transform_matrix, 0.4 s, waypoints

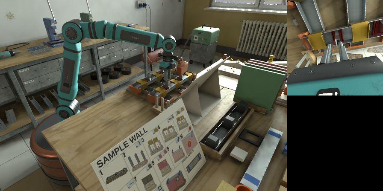R 752 263 134, 0 -1 -100, 34 94 -1, 21. Base. Camera 1058 -745 664, -36 76 -53, 91 41 -4
matrix: -0.940 0.342 0.000 0.752 0.342 0.940 -0.005 0.263 -0.002 -0.005 -1.000 0.134; gripper: 0.021
base: 0.000 0.000 0.000

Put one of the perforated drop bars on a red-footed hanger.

matrix: -0.943 0.334 -0.002 0.753 0.334 0.943 -0.004 0.099 0.000 -0.004 -1.000 0.155
